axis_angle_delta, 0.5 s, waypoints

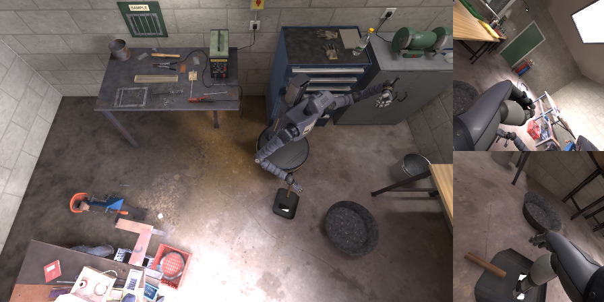R 384 -239 282, 0 0 -100, 87 49 0, 96, tips 15 -12 123, 21 106 124, 4 106 125, -12 107 122, -28 103 103. L 331 315 1060, -29 -96 0, -96 29 0, 0, tips 15 -41 124, 21 -51 125, 4 -50 125, -13 -51 122, -28 -53 110. Base. Camera 421 -1047 2280, -33 25 -91, 62 79 -1

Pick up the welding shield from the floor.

right position: 0.0 0.0 -3.9; thumb: 0.0 0.1 0.1; index: 0.0 -0.1 0.0; middle: 0.0 0.0 0.0; ring: 0.0 0.0 0.0; little: 0.0 0.2 -0.1
left position: 0.0 0.0 -3.9; gripper: 0.0; thumb: 0.0 -0.3 -0.1; index: -0.1 0.4 -0.1; middle: 0.0 0.0 0.0; ring: 0.0 -0.1 0.0; little: 0.0 -0.1 0.0
base: 0.0 0.0 0.0
